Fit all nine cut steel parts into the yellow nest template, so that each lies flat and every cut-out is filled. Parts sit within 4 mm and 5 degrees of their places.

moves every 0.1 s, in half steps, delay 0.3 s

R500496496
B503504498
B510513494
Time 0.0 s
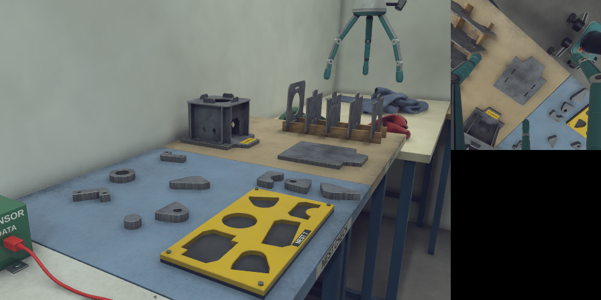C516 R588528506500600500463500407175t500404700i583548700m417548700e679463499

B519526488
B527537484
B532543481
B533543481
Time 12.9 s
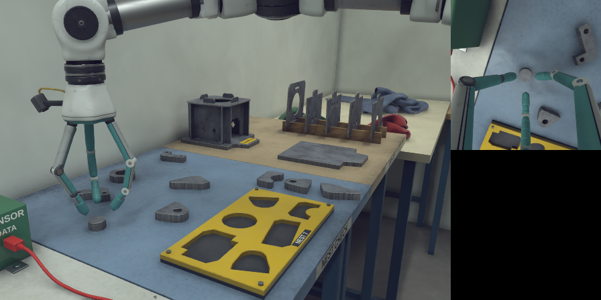C516 R445572404501600500560500580040t500473699i523514699m477513699e524482443

hold
hold
hold
R502498500
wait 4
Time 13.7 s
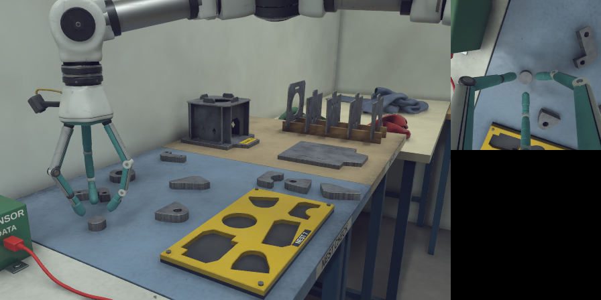C516 R445572405500600500560500580040t500473699i523514699m477513699e524483442

R502506496
R502516494
R502526494
R502532496
R502528496
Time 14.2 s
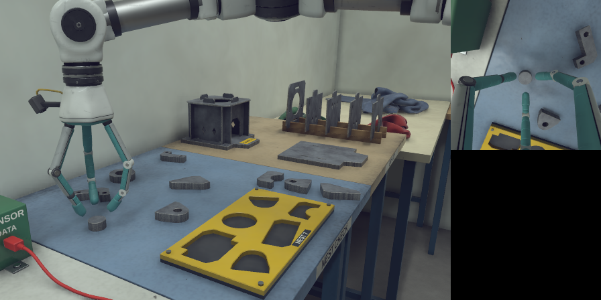C516 R445573405500600500560500580040t500473699i523514699m477513699e524483442

R502522498
R500512498
hold
hold
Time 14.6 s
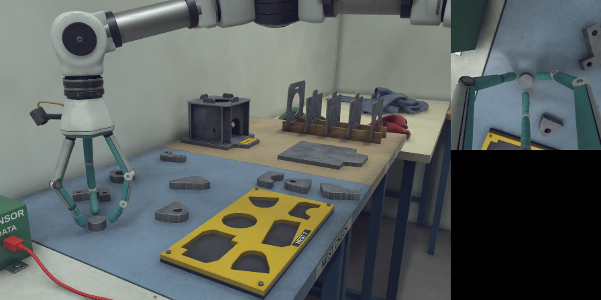C516 R445578404500600500560500580040t500473699i523514699m477513699e524486442

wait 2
Rt500505500i496497500m505498500
Rt500510500i491494500m510495500
Rt500502499i496498499m504498499
Rt500506498i491495497m509495497
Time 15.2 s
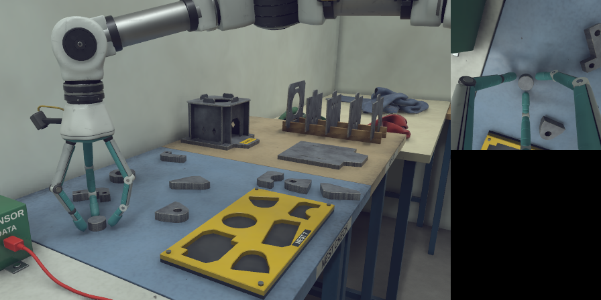C516 R445579404500600500560500580040t500474699i523514699m477513699e523486442

Rt500510497i487493495m513492495
Ri487493496
hold
Ri488492496
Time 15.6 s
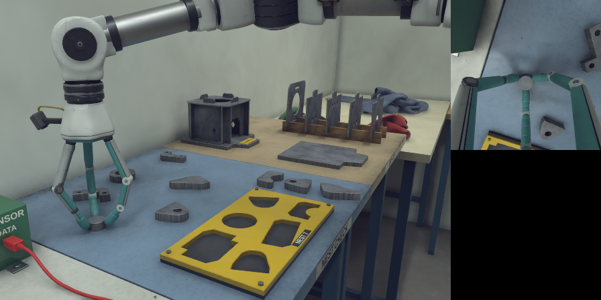C516 R445579404500600500560500580026t500480698i517510699m484510699e523486442

Rm513493496
hold
hold
R502490496
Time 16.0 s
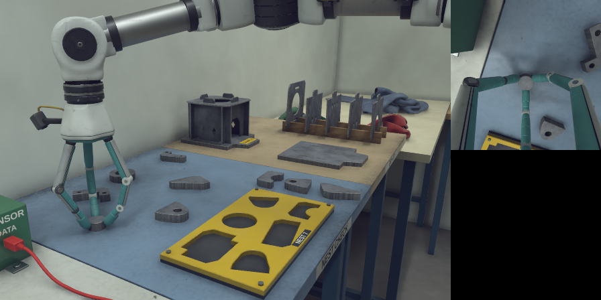C516 R445579404500600500560500580025t500481698i516510699m484509699e523486442

R502482496
R502468498
R504460498
R516454499
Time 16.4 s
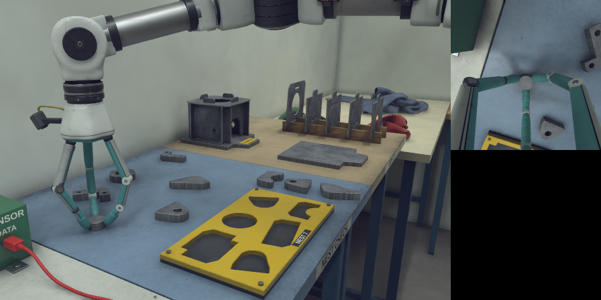C516 R445578404500600500560500580025t500480698i517509699m484509699e523486442

R534454498
R562454497
R588454497
R616458498
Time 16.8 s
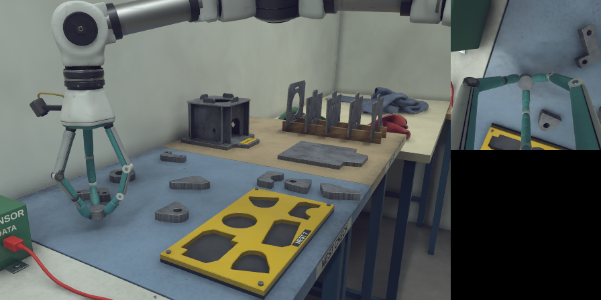C516 R446573404500600500560500580025t500480698i517509699m484509699e524483443

R638466499
R650482498e574460582
R656496498e574466574
R658508498
